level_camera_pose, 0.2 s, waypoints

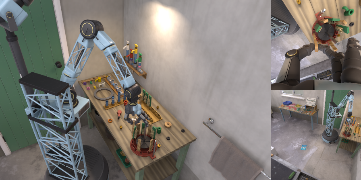R 36 1030 1002, 6 100 0, 100 -6 3, 3, tips 0 -14 175, 30 108 170, 0 13 177, -30 95 176. Base. Camera 1291, 3 59 80, 100 -5 0
R509757500506600500600494503003t500500500i500500500m500500500r500500500 B500500500

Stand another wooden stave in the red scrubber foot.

R509761501509600500600491500000t500525486m500459475
